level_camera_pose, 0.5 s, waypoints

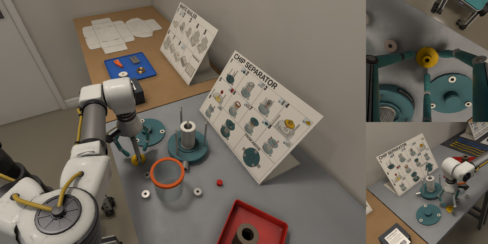R -177 674 484, 0 100 0, -38 0 93, 57, tips 0 -35 199, 31 18 199, -30 18 199. Base. Camera 705, -1 72 70, 100 1 0
R456668371500600500462500593057t500500500i500500500m500500500 B500500500

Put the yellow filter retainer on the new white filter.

R456672371500600500462500593020t500511500i489494500m510494500
